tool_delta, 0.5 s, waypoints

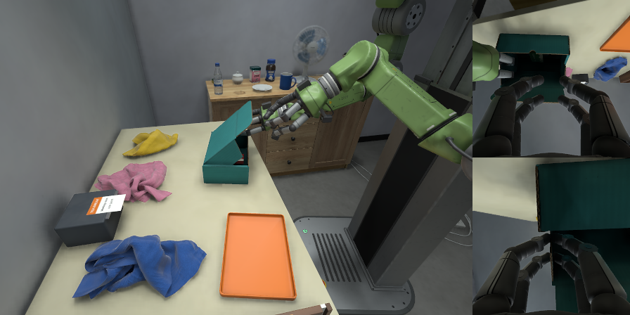R 0 350 700, -95 30 4, -5 -1 -100, 0, tips 18 -6 146, 18 6 146, -18 7 146, -18 -6 146. L 99 268 549, -78 63 3, -3 1 -100, 24, tips 18 20 147, 18 -20 147, -18 -19 147, -18 20 147. Base. Camera 1179, 0 57 82, 100 0 0

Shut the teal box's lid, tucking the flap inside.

R500499501500500500500t500519489i500473483m500469480r500531480 L443457497501535502501t500501500i500501500m500500500r500501499 B500500500
